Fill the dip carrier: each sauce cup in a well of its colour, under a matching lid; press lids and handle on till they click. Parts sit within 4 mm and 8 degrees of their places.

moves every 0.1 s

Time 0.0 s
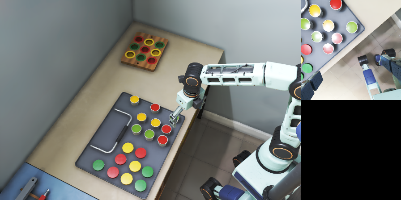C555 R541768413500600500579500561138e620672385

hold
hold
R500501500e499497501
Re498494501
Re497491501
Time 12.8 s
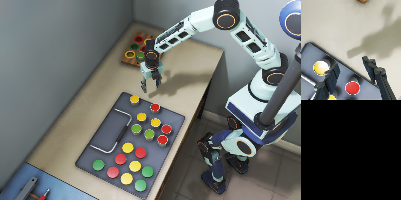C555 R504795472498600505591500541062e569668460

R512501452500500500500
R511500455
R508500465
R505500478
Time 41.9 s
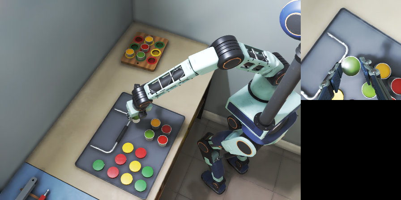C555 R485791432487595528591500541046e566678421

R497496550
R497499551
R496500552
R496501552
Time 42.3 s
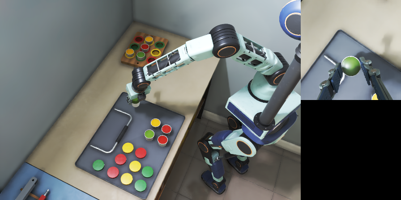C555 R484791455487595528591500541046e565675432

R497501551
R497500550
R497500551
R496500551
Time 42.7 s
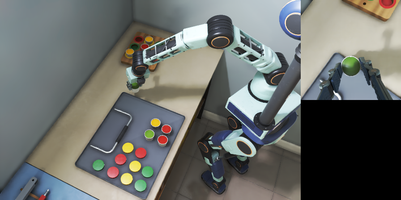C555 R483791477487595528591500541046e563675443

R496500551
R497500551
R497500551
R497501551
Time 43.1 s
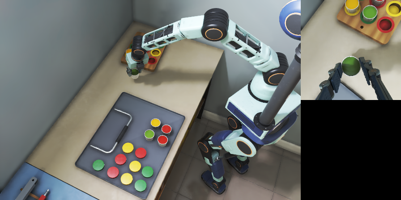C555 R482791500487595528591500541046e561678456

R497501551
R497500550
R497500551
R496500551
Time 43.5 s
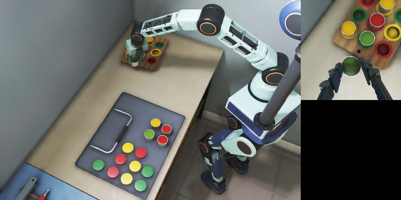C555 R481792522488595528591500541046e559683469

R497501551
R497501552
R497500551
R497500550
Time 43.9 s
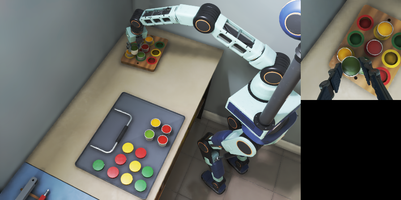C555 R480792542488595528591500541046e558693482

R497500549
R497501545
R498501535
R498500522
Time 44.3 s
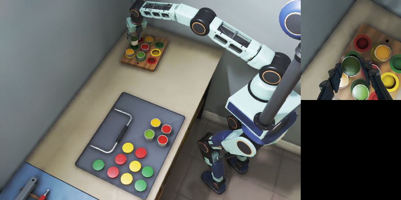C555 R479792563488595528591500541046e558707494

R498499511
hold
hold
R500499500
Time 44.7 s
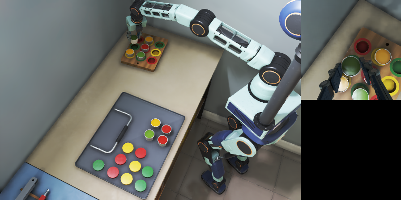C555 R479792564487595528591500541046e558710496

hold
hold
R500508500
R500517500
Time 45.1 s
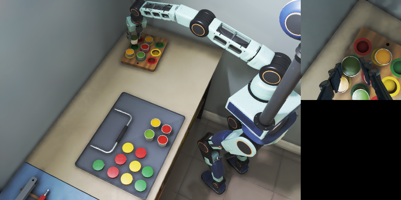C555 R479794564487595528591500541046e558710496

R500524500
R500524500
R500520500
R500515499500500500516
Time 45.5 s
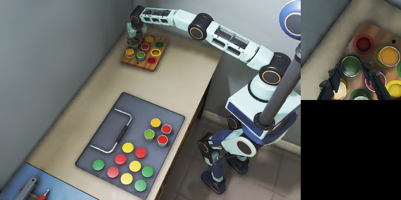C555 R479804564487595528591500541046e557716496

R500506500
R500501500
hold
hold
hold
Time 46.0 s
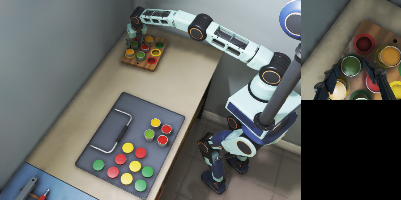C555 R478805564487595528591500541062e557716496

R500489500
R501479497
R504474483
R508477467
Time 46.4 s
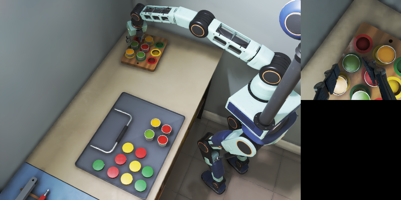C555 R479798561487595528591500541062e558708494

R511485455
R512495451500501500500
R513501450
R514501449500501499500
